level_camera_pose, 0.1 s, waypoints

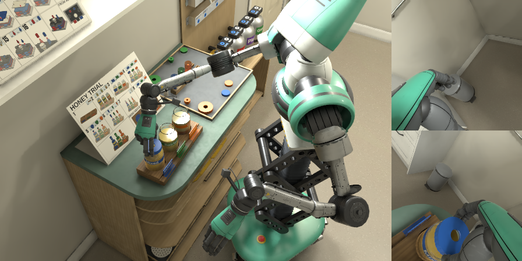R -176 1134 938, 0 100 0, -16 0 -99, 64, tips 15 8 125, 24 87 125, 7 87 125, -10 40 60, -21 40 54. L 72 1114 551, 1 100 -1, 79 0 61, 96, tips 15 12 123, 21 -106 124, 4 -106 125, -12 -107 122, -28 -104 102. Base. Camera 2083, 0 74 67, 100 1 0
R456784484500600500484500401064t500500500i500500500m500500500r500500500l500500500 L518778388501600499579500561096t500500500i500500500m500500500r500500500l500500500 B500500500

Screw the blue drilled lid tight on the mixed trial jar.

R456784485499600500455499411050t501529496i499484499m500486497r500500498l501501499 L518778388500600498580501561096
